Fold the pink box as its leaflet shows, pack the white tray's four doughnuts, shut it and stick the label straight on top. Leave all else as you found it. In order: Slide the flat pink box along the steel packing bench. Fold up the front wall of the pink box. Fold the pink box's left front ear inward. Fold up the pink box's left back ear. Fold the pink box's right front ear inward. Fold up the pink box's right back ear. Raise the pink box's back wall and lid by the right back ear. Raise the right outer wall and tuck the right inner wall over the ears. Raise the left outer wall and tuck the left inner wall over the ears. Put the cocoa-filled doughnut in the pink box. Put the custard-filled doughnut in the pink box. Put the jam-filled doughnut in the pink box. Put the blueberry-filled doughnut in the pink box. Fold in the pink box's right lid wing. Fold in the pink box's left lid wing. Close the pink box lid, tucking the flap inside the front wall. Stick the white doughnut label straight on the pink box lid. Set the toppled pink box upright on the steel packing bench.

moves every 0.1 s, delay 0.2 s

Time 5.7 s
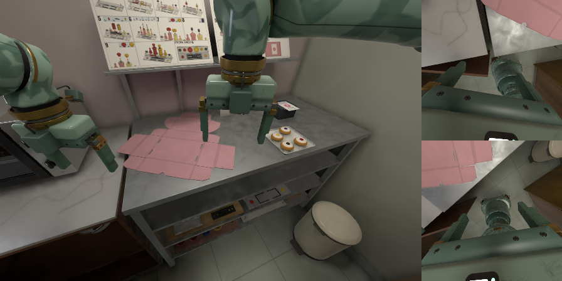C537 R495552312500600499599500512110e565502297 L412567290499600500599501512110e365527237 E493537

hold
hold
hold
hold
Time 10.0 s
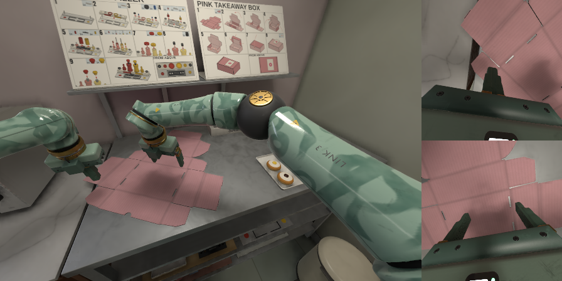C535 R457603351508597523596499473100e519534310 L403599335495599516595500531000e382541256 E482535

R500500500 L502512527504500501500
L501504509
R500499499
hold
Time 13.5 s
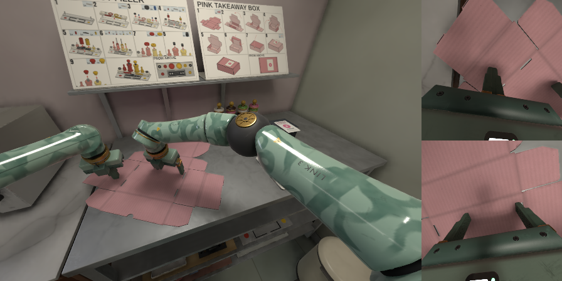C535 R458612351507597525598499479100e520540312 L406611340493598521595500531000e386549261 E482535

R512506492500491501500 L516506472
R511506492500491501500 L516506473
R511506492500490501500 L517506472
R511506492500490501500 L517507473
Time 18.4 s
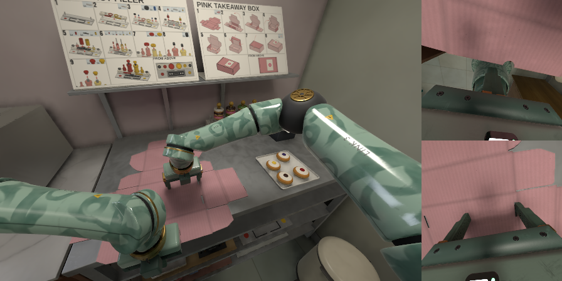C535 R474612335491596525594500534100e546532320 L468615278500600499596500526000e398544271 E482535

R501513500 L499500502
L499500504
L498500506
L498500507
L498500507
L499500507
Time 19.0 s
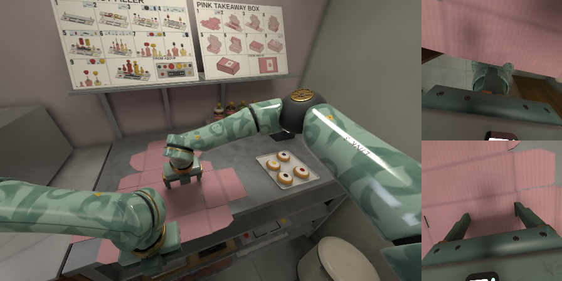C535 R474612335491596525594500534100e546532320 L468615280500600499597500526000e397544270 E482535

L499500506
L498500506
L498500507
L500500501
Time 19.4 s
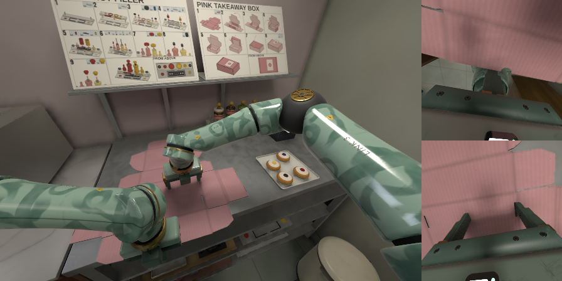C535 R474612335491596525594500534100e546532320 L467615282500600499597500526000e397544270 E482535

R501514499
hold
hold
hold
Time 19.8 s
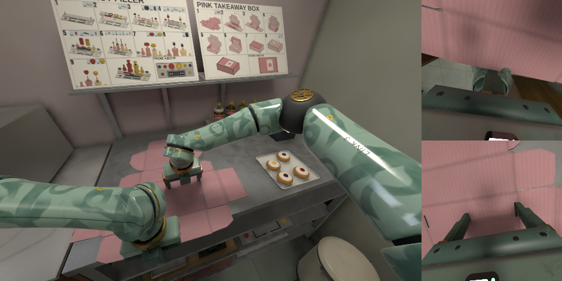C535 R474612335491596526594500533100e546532320 L467615282500600499597500526000e397544270 E482535

hold
L499500503
L498500504
L498497504502500500500
L498492504504500500500
L498486506507500496500
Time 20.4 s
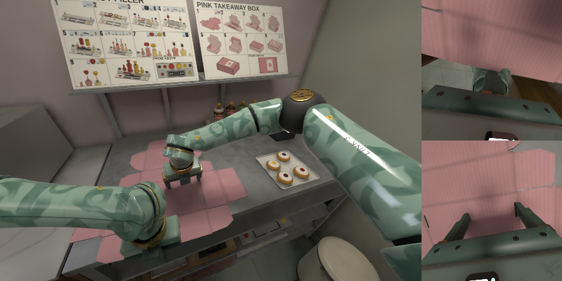C535 R474612335491596526594500533100e546532320 L467615282500600499597500526000e397544270 E482535

L497481509509500491500
L495476514509500487500
L493474519507500484500
L487477525503500484500
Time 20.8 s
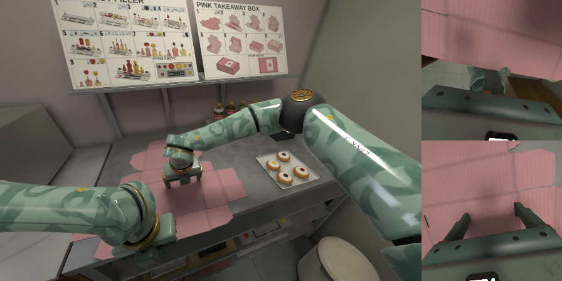C535 R474612336491596526594500533100e546532320 L466607284513599510596485525000e389543264 E482535

L481482529501501486500
L476485533499501489500
L475488533497500492500
L478497531498500496500
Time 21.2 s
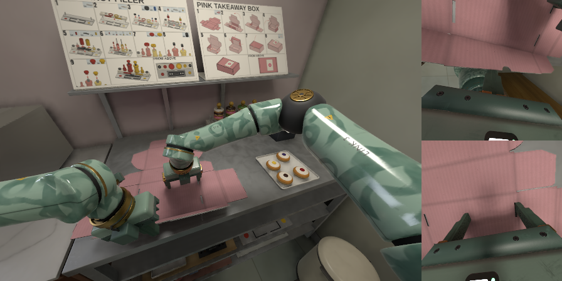C535 R474612336491596526594500533100e546532320 L460598295533594511591465524000e379546253 E482535

L483506527
L489511522
L493513518
L496514514
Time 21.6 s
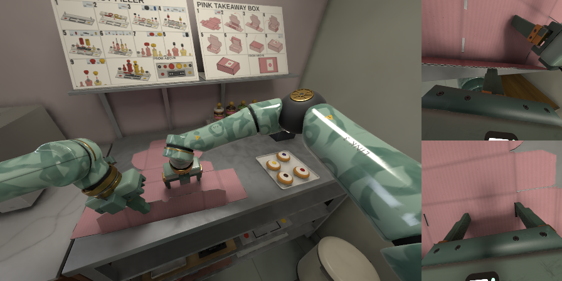C535 R474612336491596526594500533100e546532320 L453598305537593509589462524000e379548252 E482535

L497513511
L497515509
L497519509
L497523509
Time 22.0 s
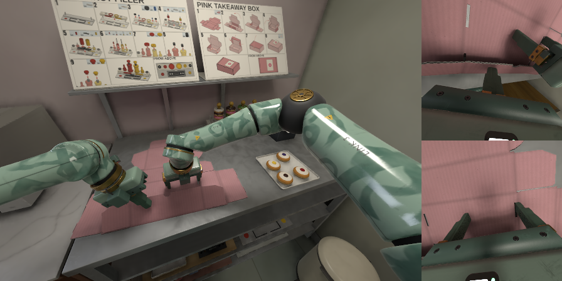C535 R473612336491596526595500533100e545532320 L451603310537593509589462524000e380551254 E482535

R502515499 L497525507
L497524506
R502516500 L498523505
hold
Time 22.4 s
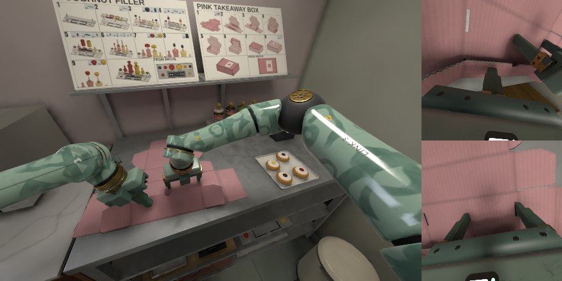C535 R473613336491596527595500533100e545533321 L451605312538592510589461523000e380553255 E482535

hold
hold
R502514500
L499512501
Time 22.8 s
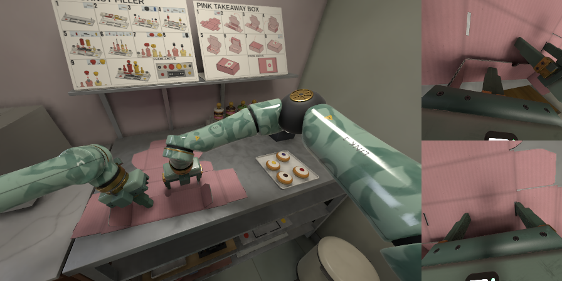C535 R473612336491596526594500533100e545532320 L451607312537592511589462524000e380554255 E482535

L498497497498502500500
L496480490498503500500
L497474479499502500500
L501478470
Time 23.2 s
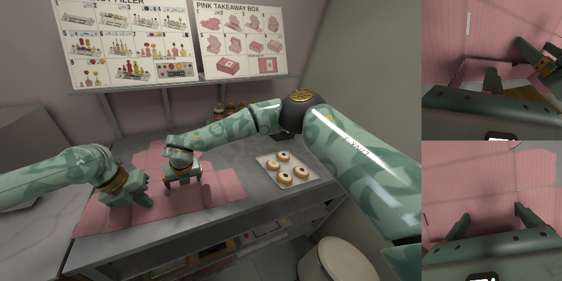C535 R474612335491596526594500533100e546532320 L450602309537593508590462522000e379551253 E482535

L504495461
L502512458499501501500
L486518466498501503500
L468516478498500506500
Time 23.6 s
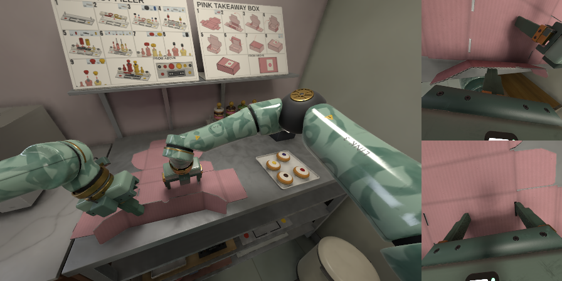C535 R474612335491596526594500533100e546532320 L451599296536593509590463522000e373548244 E482535

L458515484497500508500
L457515488498500509500
L467511507505499508500
L480507529512498506500
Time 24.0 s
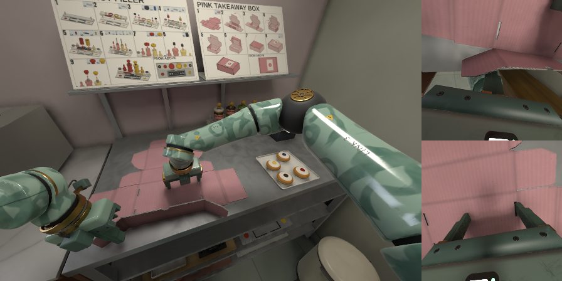C535 R474612335491596526594500533100e546532320 L437605286527596506593472522000e368549232 E482535

L493503540512498504500
L505500541508499502500
L517498538
L526498532498500500500
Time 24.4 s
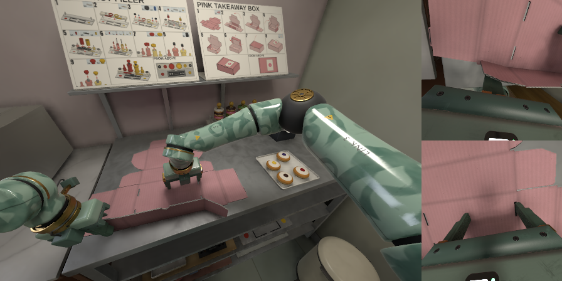C535 R474612335491596526594500533100e546532320 L430608297520596520595476521000e369551236 E482535

L532500521493501498500
L535502509490501497500
L533504498490501497500
L527505491492501498500
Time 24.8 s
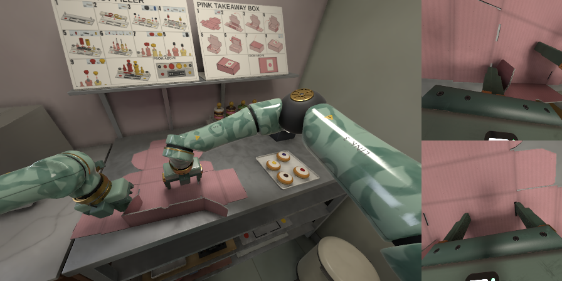C535 R474612335491596526594500533100e546532320 L443607308522597512595476522000e379550252 E482535

L515504493496501499500
hold
hold
hold
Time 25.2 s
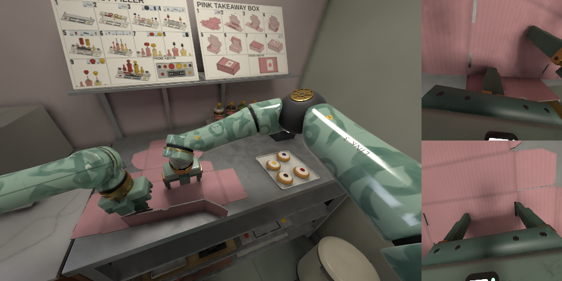C535 R474612335491596526594500533100e546532320 L451609306523597505594476522000e382550257 E482535

hold
L499500502
L491498507
L482495512
L472494511
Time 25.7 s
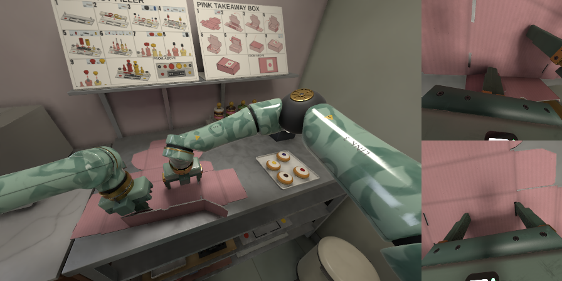C535 R474612335491596526594500533100e546532320 L449608307524597505594476522000e382550256 E482535

L465494507
L456494504499500504500
L451494506498500508500
L455498518497500510500
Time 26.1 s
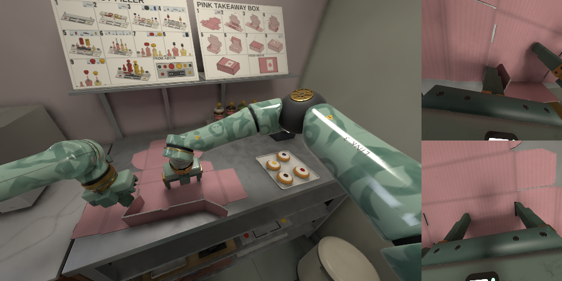C535 R474612335491596526594500533100e546532320 L431605310520598504595480522000e377548250 E482535

L462502532497500510500
L470506543497500511500
L475508548498500511500
L477508550498500511500
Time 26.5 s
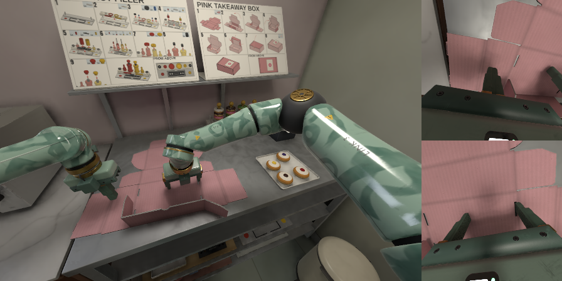C535 R474612335491596526594500533100e546532320 L417605322507600500597493523000e382546256 E482535

L478509548498500510500
L486511532499500507500
L496513513
L500509503
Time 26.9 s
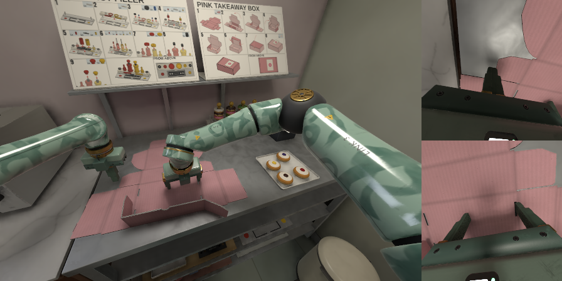C535 R474612335491596525594500533100e545532319 L408609339495600496597506523000e397548270 E482535

R502513500 L501504501501500501500
hold
hold
hold
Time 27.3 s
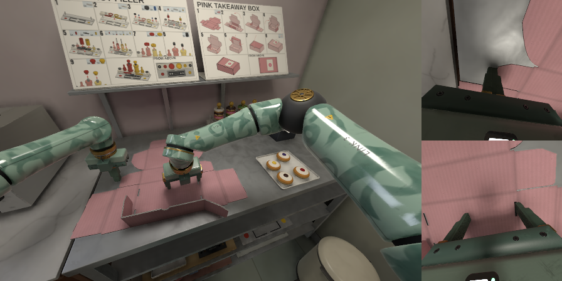C535 R474612335491596525594500533100e546532320 L408611340493600497597507523000e398549270 E482535

hold
L500502502
hold
hold
hold
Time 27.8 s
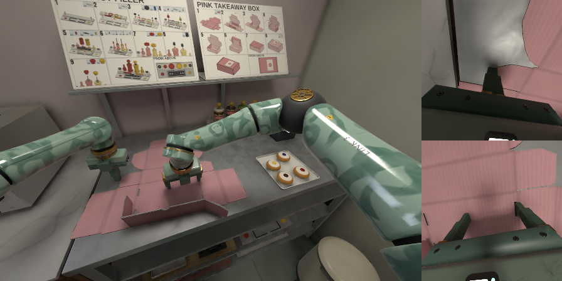C535 R474612335491596525594500533100e546532320 L408611340493600498597507523000e398550271 E482535

L500502501
L500504501
L500505501
L500505502
L500501501
hold
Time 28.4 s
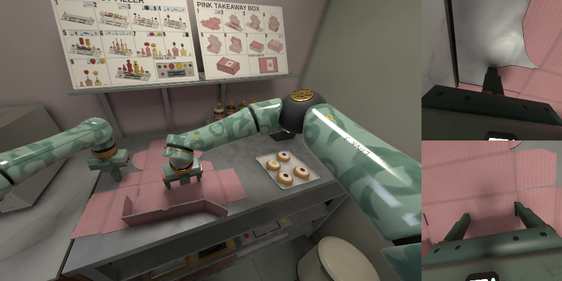C535 R474612335491596526594500533100e546532320 L408612340493600498597507523000e398550271 E482535

hold
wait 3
L500501502
L501500502
L503500502
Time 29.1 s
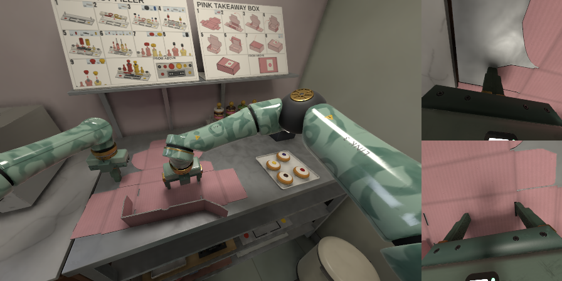C535 R474612335491596526594500533100e546532320 L408612340493600498597507523000e398550271 E482535

L505500502
L500501501
hold
hold
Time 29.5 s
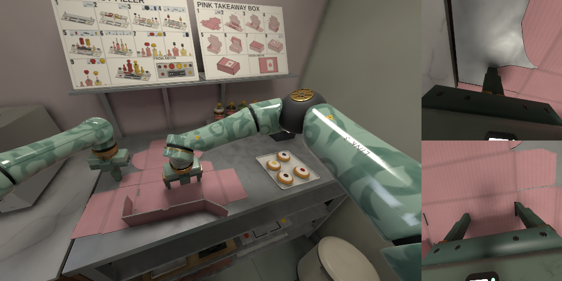C535 R474612335491596525594500533100e546532320 L409612340493600497597508523000e398550271 E482535

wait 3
L503501502
L504501502
L505498502
L505494502500500499500
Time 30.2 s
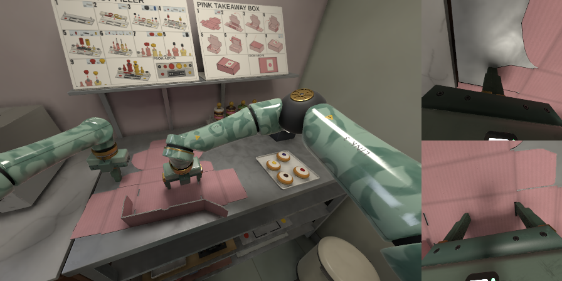C535 R474612335491596526594500533100e546532320 L408612340493600497597508523000e399550271 E482535

L506489502501500497500
L509486503501500494500
L514482504502500489500
L521480506504500484500
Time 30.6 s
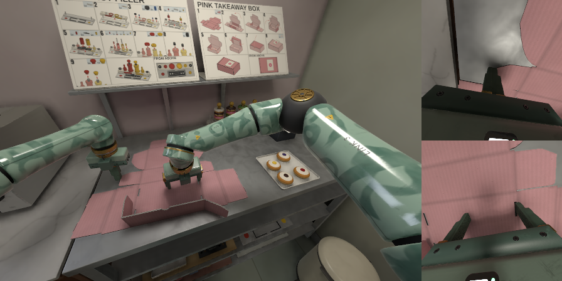C535 R474612335491596525594500533100e546532320 L409608340495600498597506523000e398548271 E482535

R501514500 L530484508505501481500
L537492510504501481500
L542499511502501488500
L538499511
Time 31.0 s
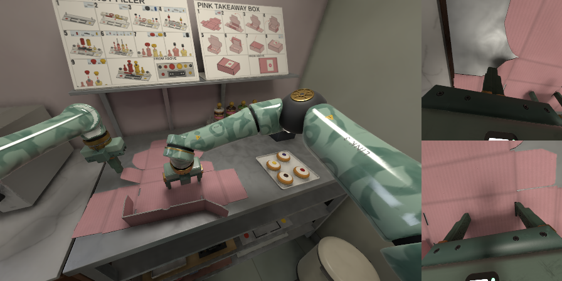C535 R474612336491596526594500533100e546532320 L417600342517599503596483523000e396548270 E482535

L535508509
L532518508
L531522508
L529519509
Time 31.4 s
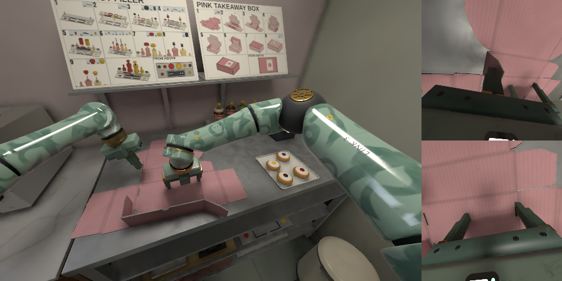C535 R474612335491596525594500533100e546532320 L435603346523597504595476522000e403550274 E482535

L518512506
hold
L500501501
hold
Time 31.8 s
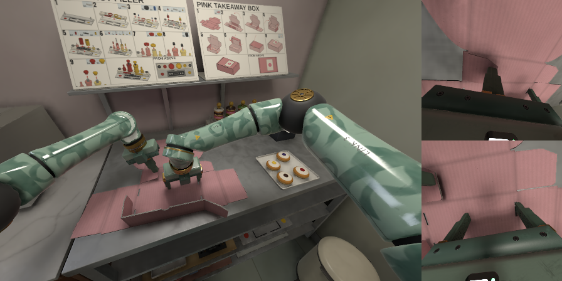C535 R474612335491596525594500533100e546532320 L443608348523597504595476522000e409553277 E482535

R502510500 L497499500
R504494497 L485492497
R507476492498499500460 L473484494
R512463482496500502460 L470479489
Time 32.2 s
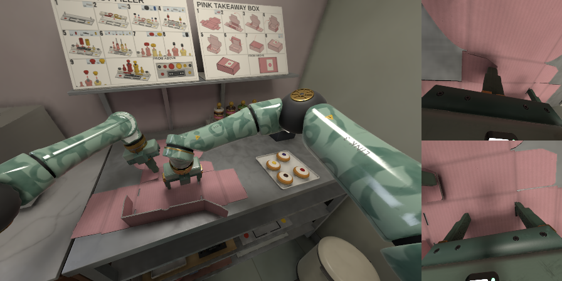C535 R474612334492596525594500533100e546531319 L442608348523597504595476522000e407552275 E482535

R518464471493501503460 L474481483e474488484
R520469467492502504460 L489490476503499504500
R521471466491502504460 L504498468505499508500
R523479461490502504480 L515501465506499509500
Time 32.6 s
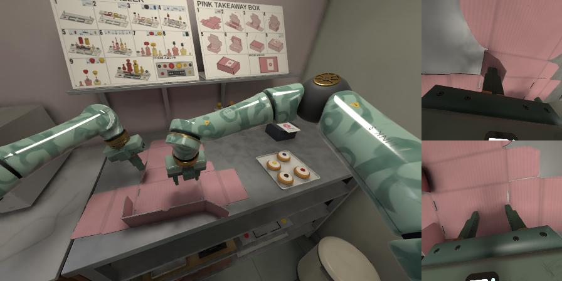C535 R480598326488598518595505532028e558522318 L430600342523597506595477522000e395547268 E482535

R523490457491502504500 L520502470506499509540
R523498457491502504500 L527507485505499510540
R522505459490502504500 L532510500505499510540
R519522472490502503500 L535510507506499509540
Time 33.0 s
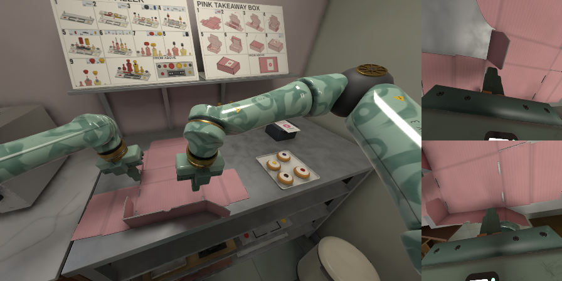C535 R491590306481598505595517527000e571522316 L439601329506598517597490523033e390545264 E482535

R514535485491501503500 L533509507506499508540
R507526494 L521506505503500505527
R503509498498500501500 L507502502501500502500
hold
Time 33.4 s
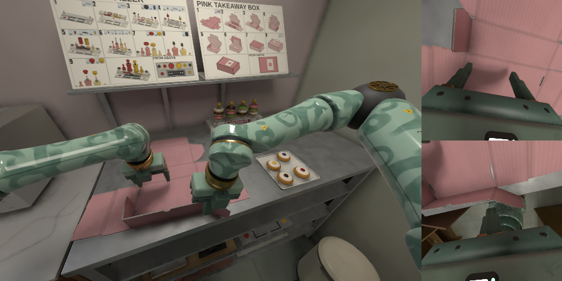C535 R497600298477597494594524523000e578531316 L451605331495597524597499523097e400544271 E482535

hold
hold
hold
R500500499 L500499498
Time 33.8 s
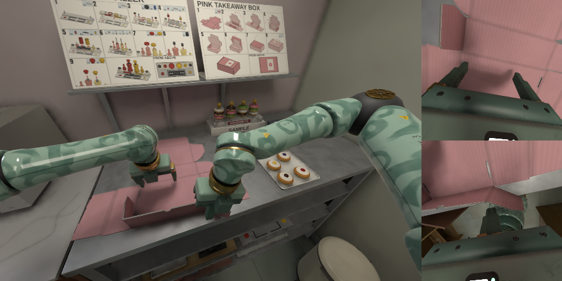C535 R497601298476597493594525523000e579532316 L452605332494597524597500523099e400544272 E482535

hold
hold
hold
L502510498
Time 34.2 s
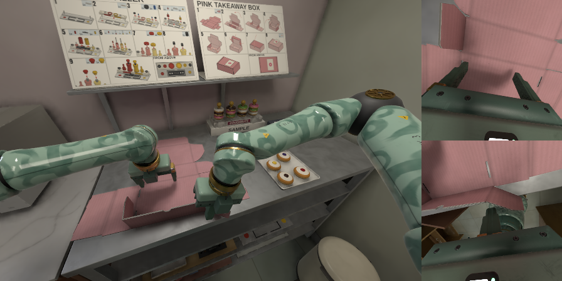C535 R497601298476597493594524523000e579532316 L452605332494597524597500523099e400544271 E482535

L504519497
L503515498
L501505499
hold
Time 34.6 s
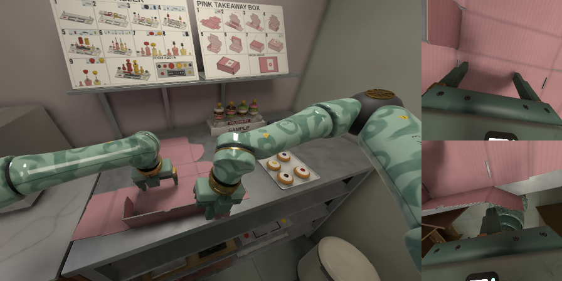C535 R497601298476597493594524523000e579532316 L453610331494597524597500523099e400547272 E482535

hold
hold
L500502500
L500505499
L500507499
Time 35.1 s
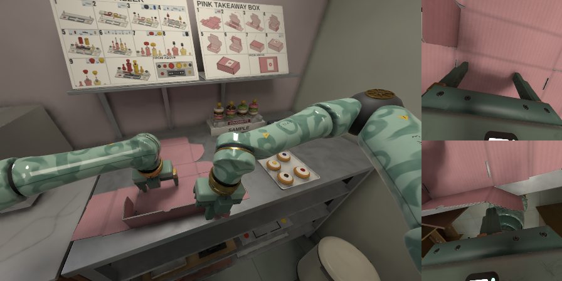C535 R497601298476597493594524523000e579532316 L453610331494597524597500523099e400547272 E482535

L500509499
L500511499
L500512499
hold
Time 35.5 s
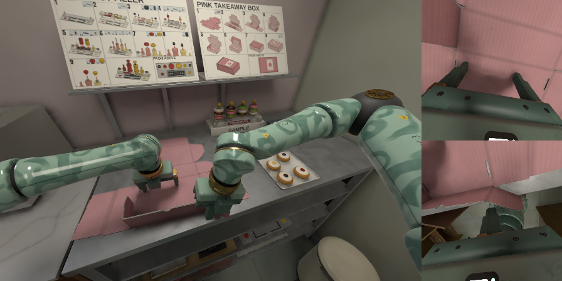C535 R497601298476597493594524523000e579532317 L453611331494597525597500523099e400548272 E482535

hold
R511507504 L500513499
R523515506501501500500
R529519507
R526517510502501500500
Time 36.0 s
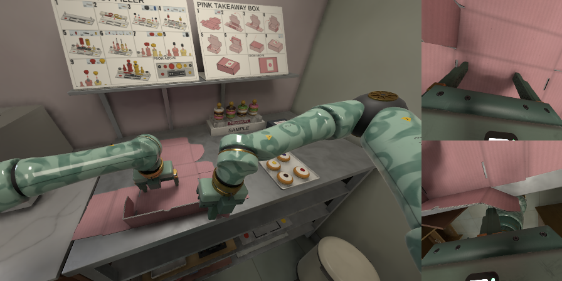C535 R502604299476597494594524523000e584534316 L453611332493597525597501523099e400548272 E482535

R514511523508501501500
R500506535513501503500
R486501538512502503500
R477499533508502501500
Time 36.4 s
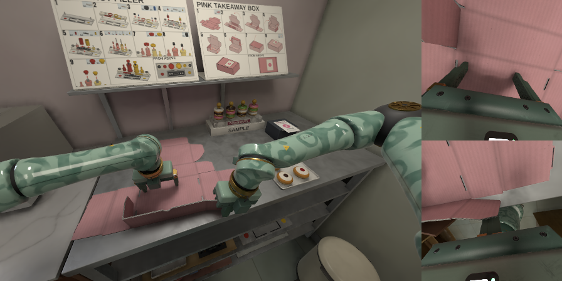C535 R508609308474596505594524524000e592537313 L453611332493597525597501523099e400548272 E482535

R467497524503500500500
R462497515497499500500
R461499503492499499500
R465502490489499498500
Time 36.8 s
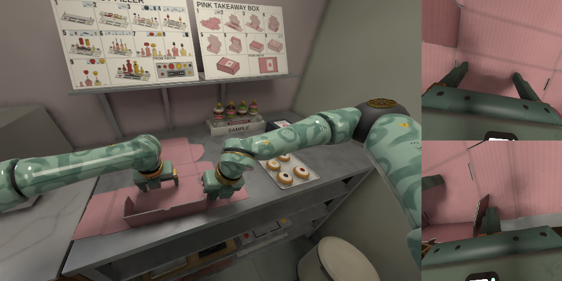C535 R493609319474596508594524524000e580536317 L453611332493597525597501523099e400548272 E482535

R473504482490499498500
R481504481493499498500
R490503488
R497501496498500500500
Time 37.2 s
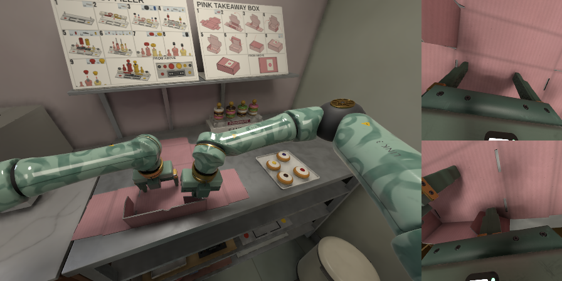C535 R484610312477597496595523523000e566538321 L453611331493597525597501523099e400548272 E482535

R500500500
hold
hold
R501500503
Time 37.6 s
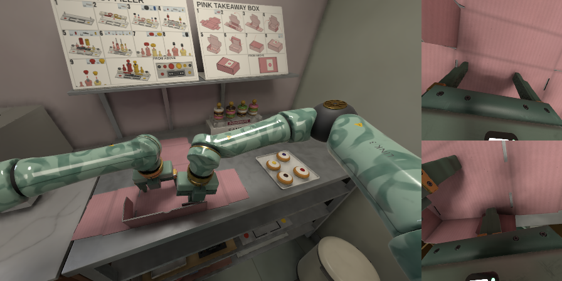C535 R483610311477597494595524522000e565538321 L453611331493597525597501523099e400548272 E482535

R505497511
R511494520
R521494523
R530495521
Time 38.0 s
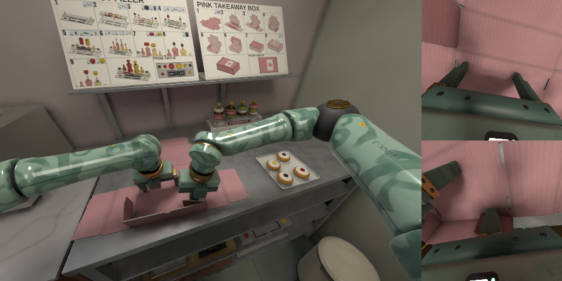C535 R485609316477597494595524522000e568538320 L453611331494597525597501523099e400548272 E482535

R538494523501500496500
R541493528503500492500
R531497538503500490500e503486497
R517502547502500489500e486487502
